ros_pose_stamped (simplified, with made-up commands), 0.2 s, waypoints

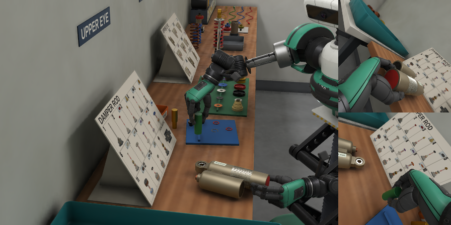R 596 -60 117, 0 0 -100, 99 16 0, 11, tips 15 28 124, 16 64 125, 7 45 63, -11 42 56, -22 42 51. L 524 234 25, 70 -72 -4, -72 -70 -1, 49, tips 15 -12 124, 23 -76 125, 8 -74 125, -10 -43 56, -22 -42 51. Base. Camera 1161 1252 767, -30 -87 -40, -94 33 0
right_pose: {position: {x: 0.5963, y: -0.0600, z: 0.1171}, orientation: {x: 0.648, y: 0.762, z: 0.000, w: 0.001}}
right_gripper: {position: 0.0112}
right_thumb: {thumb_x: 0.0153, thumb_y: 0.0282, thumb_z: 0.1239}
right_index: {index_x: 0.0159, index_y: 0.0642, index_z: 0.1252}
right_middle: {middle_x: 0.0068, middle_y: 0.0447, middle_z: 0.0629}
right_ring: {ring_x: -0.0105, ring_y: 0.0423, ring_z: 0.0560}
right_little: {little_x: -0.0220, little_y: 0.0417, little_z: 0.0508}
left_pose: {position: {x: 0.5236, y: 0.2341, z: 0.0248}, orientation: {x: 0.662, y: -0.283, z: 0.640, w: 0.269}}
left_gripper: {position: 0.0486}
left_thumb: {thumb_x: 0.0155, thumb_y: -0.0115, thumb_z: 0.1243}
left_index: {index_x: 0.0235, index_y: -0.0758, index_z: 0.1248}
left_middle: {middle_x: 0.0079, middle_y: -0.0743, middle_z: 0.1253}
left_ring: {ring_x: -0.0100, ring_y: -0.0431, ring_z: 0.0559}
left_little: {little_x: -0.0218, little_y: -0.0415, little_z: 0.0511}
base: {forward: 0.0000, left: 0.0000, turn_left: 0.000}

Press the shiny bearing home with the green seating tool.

right_pose: {position: {x: 0.6156, y: -0.0046, z: 0.1167}, orientation: {x: 0.644, y: 0.765, z: 0.003, w: 0.003}}
right_gripper: {position: 0.0000}
right_thumb: {thumb_x: 0.0170, thumb_y: 0.0451, thumb_z: 0.1190}
right_index: {index_x: 0.0181, index_y: 0.0478, index_z: 0.1200}
right_middle: {middle_x: 0.0068, middle_y: 0.0447, middle_z: 0.0628}
right_ring: {ring_x: -0.0107, ring_y: 0.0426, ring_z: 0.0558}
right_little: {little_x: -0.0216, little_y: 0.0417, little_z: 0.0507}
left_pose: {position: {x: 0.5231, y: 0.2352, z: 0.0229}, orientation: {x: 0.662, y: -0.282, z: 0.640, w: 0.269}}
left_gripper: {position: 0.0330}
left_thumb: {thumb_x: 0.0200, thumb_y: -0.0560, thumb_z: 0.1112}
left_index: {index_x: 0.0204, index_y: -0.0512, index_z: 0.1172}
left_middle: {middle_x: 0.0071, middle_y: -0.0557, middle_z: 0.1187}
left_ring: {ring_x: -0.0102, ring_y: -0.0433, ring_z: 0.0555}
left_little: {little_x: -0.0211, little_y: -0.0407, little_z: 0.0518}
base: {forward: 0.0001, left: 0.0000, turn_left: 0.000}
